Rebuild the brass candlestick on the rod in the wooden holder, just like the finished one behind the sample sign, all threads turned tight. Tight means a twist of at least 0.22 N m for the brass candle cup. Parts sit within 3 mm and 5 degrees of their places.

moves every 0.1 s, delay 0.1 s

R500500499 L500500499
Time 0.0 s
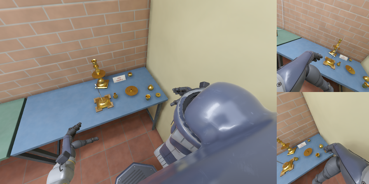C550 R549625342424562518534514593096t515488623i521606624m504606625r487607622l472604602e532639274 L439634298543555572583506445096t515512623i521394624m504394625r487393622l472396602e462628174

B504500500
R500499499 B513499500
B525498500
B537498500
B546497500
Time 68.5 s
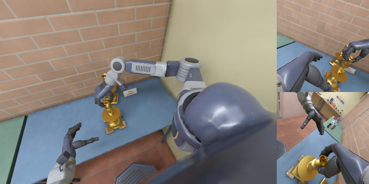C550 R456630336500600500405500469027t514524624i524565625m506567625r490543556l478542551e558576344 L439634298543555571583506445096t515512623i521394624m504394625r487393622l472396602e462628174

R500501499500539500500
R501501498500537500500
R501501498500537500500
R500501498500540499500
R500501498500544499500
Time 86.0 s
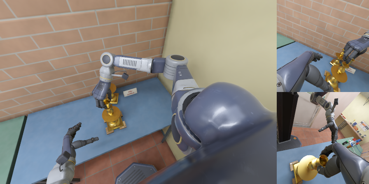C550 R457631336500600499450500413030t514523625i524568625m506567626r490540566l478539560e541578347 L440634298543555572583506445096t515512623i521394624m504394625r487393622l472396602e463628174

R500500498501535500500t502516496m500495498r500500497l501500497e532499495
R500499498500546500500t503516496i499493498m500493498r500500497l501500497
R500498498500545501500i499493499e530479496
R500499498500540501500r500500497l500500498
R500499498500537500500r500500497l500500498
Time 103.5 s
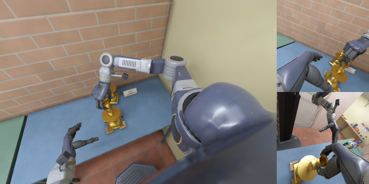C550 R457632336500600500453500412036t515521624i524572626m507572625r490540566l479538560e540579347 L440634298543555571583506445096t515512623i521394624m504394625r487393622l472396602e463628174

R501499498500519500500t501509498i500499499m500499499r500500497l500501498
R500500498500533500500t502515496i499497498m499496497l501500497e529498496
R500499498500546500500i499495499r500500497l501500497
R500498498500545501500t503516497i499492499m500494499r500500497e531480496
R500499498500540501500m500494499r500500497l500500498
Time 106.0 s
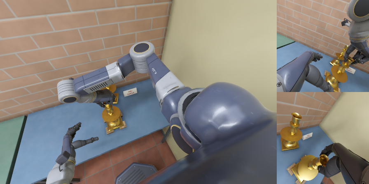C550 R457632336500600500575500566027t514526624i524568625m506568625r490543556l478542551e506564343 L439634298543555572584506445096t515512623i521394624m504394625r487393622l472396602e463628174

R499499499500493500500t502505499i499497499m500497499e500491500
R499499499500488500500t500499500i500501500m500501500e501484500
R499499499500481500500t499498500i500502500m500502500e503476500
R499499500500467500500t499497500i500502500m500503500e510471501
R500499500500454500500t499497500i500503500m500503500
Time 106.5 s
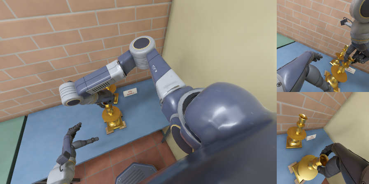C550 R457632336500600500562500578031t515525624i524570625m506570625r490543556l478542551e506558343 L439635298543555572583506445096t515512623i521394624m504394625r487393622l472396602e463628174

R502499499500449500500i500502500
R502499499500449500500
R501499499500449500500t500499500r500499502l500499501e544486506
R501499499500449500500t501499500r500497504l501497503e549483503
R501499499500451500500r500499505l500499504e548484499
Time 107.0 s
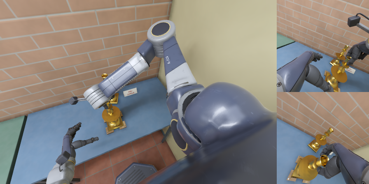C550 R456632336500600500474500596036t514522624i524573625m506573625r490543556l478542551e524547347 L440634298543555572583506445096t515512623i521394624m504394625r487393622l472396602e463628174

R501500499500454500500t501499500r500499503l500499503e549495499
R501500500499460501500r500501504l501499506e545508499
R500499501499466501500e537513499
R500499501500470501500r500501503e526511498
R500499500500471501500r500500502e519509498
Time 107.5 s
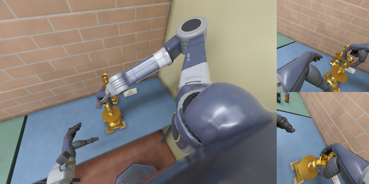C550 R457632336501600500411501546037t515521624i524573625m506573625r490542563l479539558e548547346 L439635298543555572583506445096t515512623i521394624m504394625r487393622l472396602e463628174

R500499499500473500500e511505498
R500499500500474500500r500499501
R499499500500475500500e509522502
R499500499500473500500r500499501e511545503
R501500499500467500500e507562501
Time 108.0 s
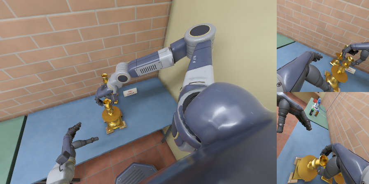C550 R456632337501600500400501497037t515521624i524573625m506573625r490541565l479539559e555553346 L439635298543555572583506445096t515512623i521394624m504394625r487393622l472396602e463628174

R501499499500462501500e496561499 Le500503501
R501499499500457500500
R500500498501452500500
R499501498501449500500e454505507
R499500498500448500500
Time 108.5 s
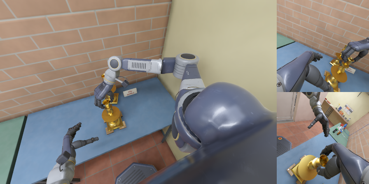C550 R457632336500600500429500430037t515520624i524573625m506573625r490541566l479539559e548577346 L439635298543555572584506445096t515512623i521394624m504394625r487393622l472396602e462628174

R499499499500459500500
R500499499501480499500
hold
hold
hold
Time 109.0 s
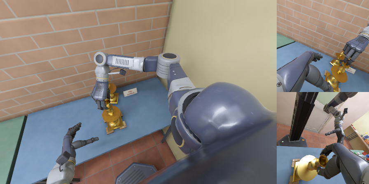C550 R457632336500600500478500402037t515520624i524573625m506573625r490541566l479539559e533577348 L440634298543555572583506445096t515512623i521394624m504394625r487393622l472396602e463628174

hold
R500500499500503500500t500504500i500496500m500496500e504497500
R500500499500507500500t500511500i500489500m500489500
R501499499500512500500t500507499i499497499m500497499
R501499498500518500500t501516496i499495498m500495497r500500498l500501498
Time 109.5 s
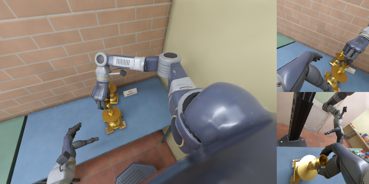C550 R457632336500600500473500404031t515523624i524569625m506569625r490541566l479539559e534576348 L440635298543555572583506445096t515512623i521394624m504394625r487393622l472396602e463628174

R501500499501532500500t504527491i498490496m500492495r500500497l500500497e532501498
R501500498500546500500t505528490i498488497m500489496l501500497
R501499497500551500500t506529490i498485496m500488496r500500497l501500497e543493494
R500499497500550501500m499487496r500500497e535478495
R500499497500542501500l500500498e524470497
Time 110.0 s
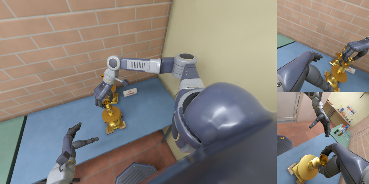C550 R457632337501600500419501441026t513526624i523568625m506567624r490540562l479539556e551575346 L440634298543555571583506445096t515512623i521394624m504394625r487393622l472396602e463628173

R500499497500534500500r500500497l500500498
R499499497500530500500
R500499497500529500500e496464501
R500499497500528500500m500489496r499501498l500501498 Le499501501
R500500496500528500500
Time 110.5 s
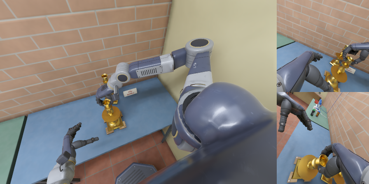C550 R457633337501600500400501504026t513526624i524568625m505566624r491540559l479539553e557559345 L439635298543555572583506445096t515512623i521394624m504394625r487393622l472396602e463628173

R499499496500528500500
R499500496500532500500t507529490r500501499l500501499
R499500497501540500500e475523507
R499499497501543500500e464518507 Le500501501
R498499497501538500500r500501499l500501500
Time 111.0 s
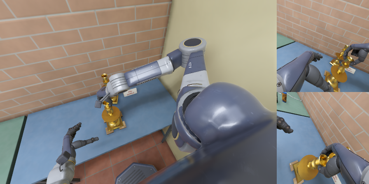C550 R457632337500600499421501561026t513526624i524568625m506566624r490542557l478541551e550562347 L439634298543555571583506445096t515512623i521394624m504394625r487393622l472396602e462628173

R498499497500532500500
R498499497500529500500e465508501
R498499498501529500500
R498499498501529499500
R498499498500529499500e467510496
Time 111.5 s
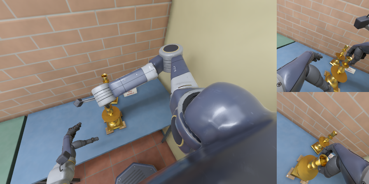C550 R457632337499600500472500596026t513526624i524568625m506566625r490543556l478542551e532569349 L439635298543555572584506445096t515512623i521394624m504394625r487393622l472396602e462628174

R498499498500529500500e470504496
R498499498500525500500e473495496
R498499498500514500500t508529489r500501500
hold
hold
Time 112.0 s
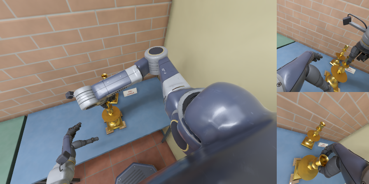C550 R457632336500600500516500599026t512526624i524568625m506567625r490543556l478542551e519570347 L439634298543555572584506445096t515512623i521394624m504394625r487393622l472396602e463628174

R498499499500510500500e488490498
R498499499500520500500e479482496
R498499499500523500500e479483495
R498499499500523499500e479483494 Le499499500
R498499499500523500500e480483493
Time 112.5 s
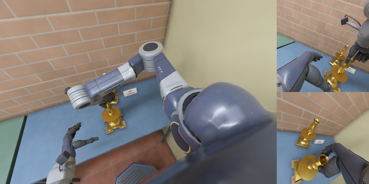C550 R457632337500600500542500591026t513527624i524568625m506567625r490543556l478542551e511563345 L439634298543555572584506445096t515512623i521394624m504394625r487393622l472396602e462628174

R499499499500522500500t510529489m500487495e483484493
R499499499500514500500
hold
hold
hold
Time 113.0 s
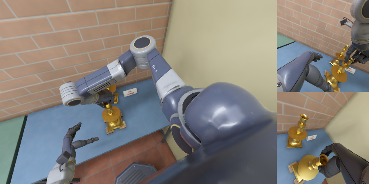C550 R457632336500600500563500577026t512527624i524568625m506567625r490543556l478542551e507559344 L440634298543555572583506445096t515512623i521394624m504394625r487393622l472396602e463628174

R499499499500510500500e493489496
R499499500500520500500e487485493
R499499500500523500500t511529489i497484495e487484492
R499499500500522500500e488486492
R499499499500514501500
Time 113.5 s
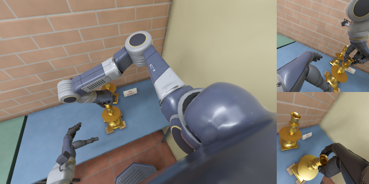C550 R457632336501600500579500561026t512527624i524568625m506567625r490543556l478542551e502554341 L439634298543555572583506445096t515512623i521394624m504394625r487393622l472396602e463628174

R499499499500506501500
hold
Rt513529489
R499499500500500500500t510522493i498488497m499490496
R499499500500498500500t503508498i499496499m500496499
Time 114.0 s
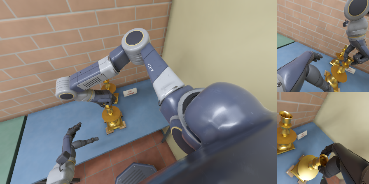C550 R457632336500600500586500551026t513527624i524568625m506568625r490543556l478542551e501552340 L439634298543555572583506445096t515512623i521394624m504394625r487393622l472396602e462628174

R499499500500494500500t500499500i500501500m500501500
R500499499500489500500t500498500i500502500m500502500e503492500
R500499499500482500500t501497500i500503500m500503500
R500499500500468501500t500496500i500503500m500504500
R500499499500455501500t501495500i500504500m500504500r500498503l501498502e518482504
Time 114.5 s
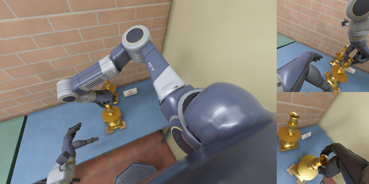C550 R457632336500600500571500570033t512524624i524572625m506571625r490543556l478542551e504548341 L440634298543555572583506445096t515512623i521394624m504394625r487393622l472396602e463628174

R501499499500449500500t502497500i500502500m500503500r500499503l500499503
R502499499500448500500i500499500m500501500r500498506l501498506e531480506
R502499499500448500500t502500501i500499500m500499500r500499504l500499504
R501500499500451500500e544496510
R501500499500470501500r500500502l500500502
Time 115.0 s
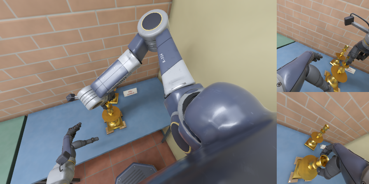C550 R457632336501600500491500600038t514520624i524573625m506574625r490541562l479540556e516540343 L440634298543555572583506445096t515512623i521394624m504394625r487393622l472396602e463628174

Rr500500502l501499502
R500499499500499500500l501500502
R499499499r500500502l500500502
Rl500500501
R501499499500501501500t500505500i500496500m500496500r500499502
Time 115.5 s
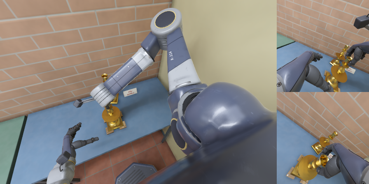C550 R457632336501600500464500593038t515520625i524573625m506573625r490541564l479539559e524540345 L440635298543555572583506445096t515512623i521394624m504394625r487393622l472396602e463628174

R501500499500503501500t500511500i500488500m500489500
R501500499500507500500t500509498i500497499m500497499r500499500
R500500499500512500500t501517495i499494498m500493497r500500497l501500498
R500500499500517500500t503526491i498491497m500489495
R500499500501522500500t504526491i498489497m499487495r500500497l501500497
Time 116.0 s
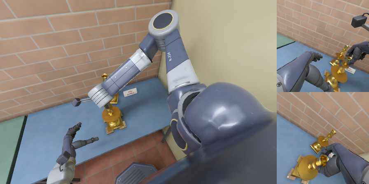C550 R456632336500600499475501597028t514526624i524569625m506570625r490540565l479539559e522542345 L439635298543555572583506445096t515512623i521394624m504394625r487393622l472396602e462628174

R501499500500527500500t506527490i498488497m499486495r500500497l501500497
R501499500500529499500t508527490r500500497e479509497
R502499500500527499500t511527491r500500497l500500498
R503499499500517500500t513527491r500500497l500500498
R503499499
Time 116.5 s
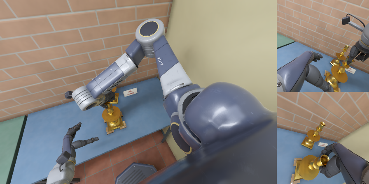C550 R456632336500600500522500598025t508528623i524566625m506570625r491540561l479539555e512547344 L440635298543555572584506445096t515512623i521394624m504394625r487393622l472396602e463628174

Rt515527490m499485494r500501498l500501498
hold
Rt516527489r499501498
R502499499500502499500
R502499499500509499500t516527490i497488496r499501499l500501499
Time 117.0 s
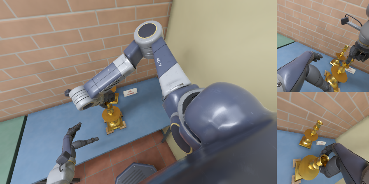C550 R456632336500600500526500597026t509528623i525567625m506570625r490541558l479540552e511548343 L440634298543555572583506445096t515512623i521394624m504394625r487393622l472396602e463628173

R502499499500515500500e492503498
R502499499500518500500
R502499499500518500500r500502499l500501499
R502499499500512500500t516528489i496488496
hold
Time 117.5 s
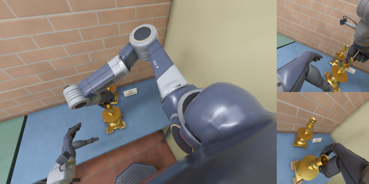C550 R457632336500600500550500587026t511528623i525567625m506570625r490542556l478541551e507551342 L440635298543555572583506445096t515512623i521394624m504394625r487393622l472396602e463628173

R503499498t509526490
Rt499521492m500485494
Rt491517494i499491498m501486496
hold
Rt491511496i500494499m500488497
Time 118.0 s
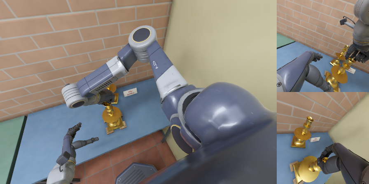C550 R457632337500600501552499585000t528546618i521557622m505564623r490543556l478542551e506551342 L440635297543555572583506445096t515512623i521394624m504394625r487393622l472396602e463628173

Rt495511496
Rt494500500i501502500m500496498r500499502l500499501
Rt491481505i502514502m500509501r500499504l501498505
Rt490468506i501518503m500517502r500497507l500499505
Rt490467505i501520502m500518502r500498508l501499507
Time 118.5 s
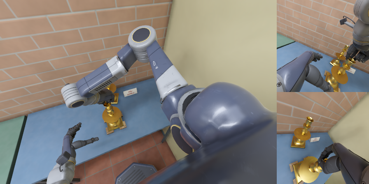C550 R457632337501600501553499585002t524544619i523560623m506563623r490542558l478541552e506551342 L440635298543555572583506445096t515512623i521394624m504394625r487393622l472396602e463628173

Rt490471502r500499505
Rt495487500m500504500r500500502l501499503
Rt499498500r500500501
Rt501504500
hold
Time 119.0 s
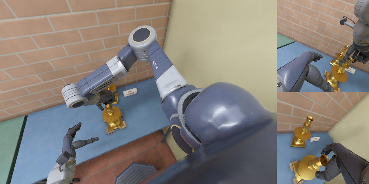C550 R457632336500600500552500585057t514508624i524580625m506581625r490540565l479539559e506551343 L440634298543555572583506445096t515512623i521394624m504394625r487393622l472396602e463628174

Rt501503500
hold
hold
hold
hold
R501499499
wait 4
Re503510503
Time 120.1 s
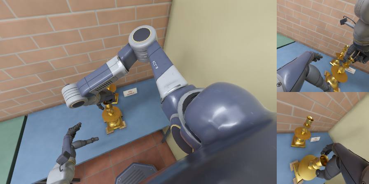C550 R457632336500600500552500585052t515513624i524580625m506581625r490540566l479539559e506551342 L440635298543555572583506445096t515512623i521394624m504394625r487393622l472396602e463628174

Re506517505
R502496500t500493500i500507500m500507500
R501488499t500489500i500512500m500511500
R502478500e502477497
R504470503500499501500e507467496
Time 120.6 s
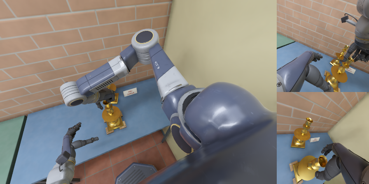C550 R457628336500600500552500585068t515506624i524589625m506589626r490540566l479539559e508554343 L440634298543555572583506445096t515512623i521394624m504394625r487393622l472396602e463628174

R510470510501496503500e522472501
R521483524502492505500e541482507
R530494535502488506500e558493510
R534499539502487507500e568504509
R532500538503487508500e570516505
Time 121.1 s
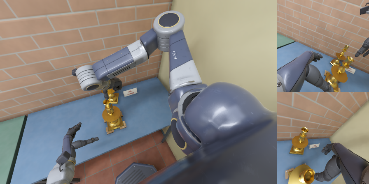C550 R468618351491600502537501593074t515502624i524592625m506591625r490540566l479539559e533543346 L440634298543555571583506445096t515512623i521394624m504394625r487393622l472396602e463628174

R529499535503488507500e570523500
R525499530503490506500
R518499521503492505500
R511500512502495503500
hold
